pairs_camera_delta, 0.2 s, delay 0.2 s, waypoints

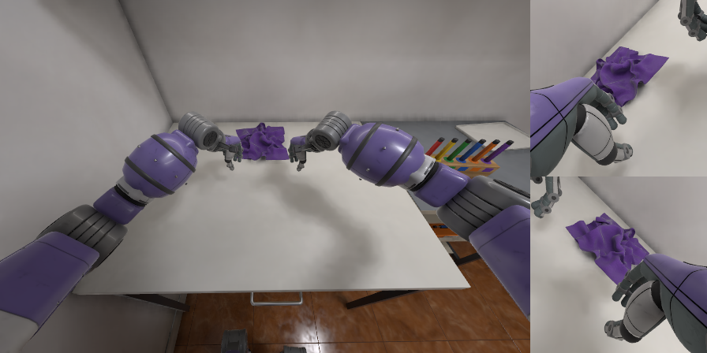R 110 -46 620, 0 67 74, -29 -71 64, 30, tips 15 24 124, 21 69 125, 4 69 125, -13 70 121. L -108 -49 622, 0 66 75, -30 72 -63, 29, tips 15 -25 125, 24 -69 125, 6 -69 125, -10 -40 66. Base. Head 0 49. Camera 1327, 0 -66 -75

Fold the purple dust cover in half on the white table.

R: position x=+1 y=+0 z=+1 grip=+1 thumb thumb_x=+0 thumb_y=+0 thumb_z=+0 index index_x=+0 index_y=+0 index_z=+0 middle middle_x=+0 middle_y=+0 middle_z=+0 ring ring_x=+0 ring_y=+0 ring_z=+0 | L: position x=+0 y=+0 z=+0 rotation rx=+0.2 ry=+0.4 rz=+0.1 grip=+1 thumb thumb_x=+0 thumb_y=+0 thumb_z=+0 index index_x=+0 index_y=+0 index_z=+0 middle middle_x=+0 middle_y=+0 middle_z=+0 ring ring_x=+0 ring_y=+0 ring_z=+0 | base forward=+49 left=+1 turn_left=+1.0 | head pan=+0.7 tilt=+0.0
